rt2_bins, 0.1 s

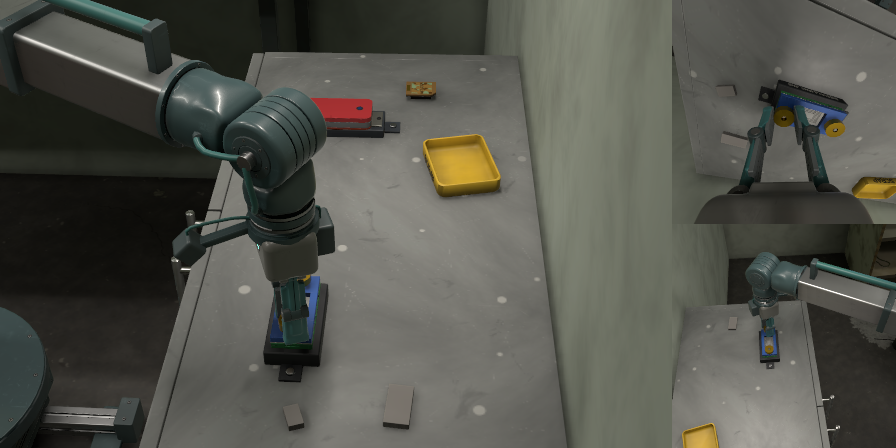R 688 -511 856, 0 0 -100, -18 98 0, 25. Base. Camera 697 -1208 1566, 4 76 -64, 100 -8 -3

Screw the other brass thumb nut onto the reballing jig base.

0 128 128 127 128 128 96 162 128 128 128
